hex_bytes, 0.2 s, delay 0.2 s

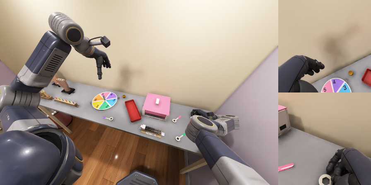R 415 649 394, -49 87 6, 13 0 99, 24, tips 16 20 106, 16 74 108, 7 44 75, -10 41 66, -22 39 60. L -187 259 447, 0 100 0, -14 0 -99, 96, tips 15 12 123, 21 -106 124, 4 -106 125, -13 -107 122, -28 -104 102. Base. Camera 654, 0 68 73, 100 0 0

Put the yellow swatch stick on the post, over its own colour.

7E6803836800800800BFE800800800800800800800800800800800800800800800800800800800800800000800800800800800800800800800800800800800800800800800800
